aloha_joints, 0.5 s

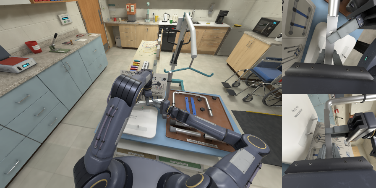R joints 49 79 68 112 33 -6 -31, 538 0 157, 52 84 -18, 22 7 97, 20. L joints -38 56 -39 68 19 78 114, 527 51 159, -20 -8 -98, -93 -31 21, 25. Torso joints 512. Base. Camera 54 13 728, 69 12 -71, 18 -98 0
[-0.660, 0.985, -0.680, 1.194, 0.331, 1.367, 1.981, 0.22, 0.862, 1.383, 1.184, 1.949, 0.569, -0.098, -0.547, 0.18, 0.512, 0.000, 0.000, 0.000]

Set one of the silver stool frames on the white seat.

[-0.661, 0.983, -0.680, 1.196, 0.332, 1.364, 1.979, 0.00, 0.861, 1.383, 1.184, 1.947, 0.571, -0.096, -0.546, 0.42, 0.512, 0.000, 0.000, 0.000]
